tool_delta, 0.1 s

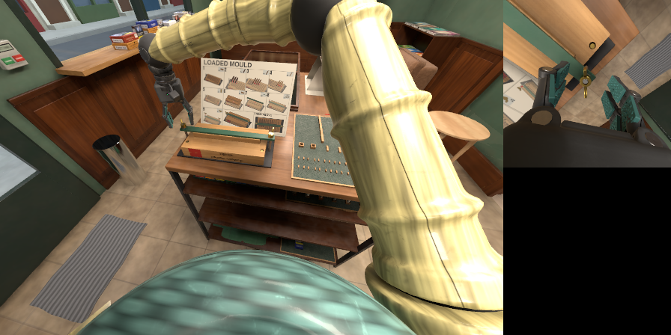R -281 370 587, 1 100 0, -97 1 -26, 68. Camera 493, 0 74 67, 100 0 0

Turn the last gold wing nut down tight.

R499498501500500446500
